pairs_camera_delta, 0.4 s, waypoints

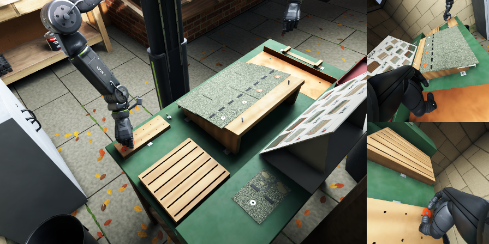R -201 84 957, 8 64 76, 18 74 -65, 7, tips 14 24 90, 15 52 91, 5 36 57, -8 35 50, -18 34 45. L 450 -403 1091, 7 64 76, 33 -74 59, 8, tips 14 -25 90, 15 -54 92, 5 -36 62, -9 -34 55, -18 -33 50. Base. Camera 1625, -8 -64 -76

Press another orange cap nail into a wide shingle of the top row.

R: position x=+21 y=-39 z=-35 rotation rx=-0.6 ry=-0.9 rz=-1.1 grip=-2 thumb thumb_x=+0 thumb_y=+2 thumb_z=+0 index index_x=+0 index_y=-3 index_z=+0 middle middle_x=+0 middle_y=+1 middle_z=-1 ring ring_x=+0 ring_y=+0 ring_z=+0 little little_x=+1 little_y=+0 little_z=+1 | L: position x=+0 y=+0 z=+0 rotation rx=-0.1 ry=+0.0 rz=+0.0 thumb thumb_x=+0 thumb_y=+0 thumb_z=+0 index index_x=+1 index_y=+0 index_z=+0 middle middle_x=+0 middle_y=+0 middle_z=+0 ring ring_x=+0 ring_y=-1 ring_z=+0 little little_x=+0 little_y=+0 little_z=+0 | base forward=+0 left=+0 turn_left=+0.0
